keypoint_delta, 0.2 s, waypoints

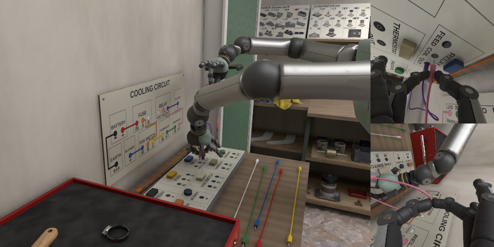R 95 183 1109, -37 41 -83, -18 -91 -37, 0, tips 0 -9 128, 23 78 145, 0 5 131, -23 78 145. L 62 465 1118, 7 82 57, -100 9 -1, 4, tips 0 11 144, 23 -83 143, 0 -10 146, -23 -81 144. Base. Camera 544, 0 29 96, 100 -1 0

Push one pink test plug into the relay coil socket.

R500501500500501501500501501t500506496i500501500m500489492r500500500 L499501500505499499496500499t500477487i500503501m500535477r500503501 B500500500
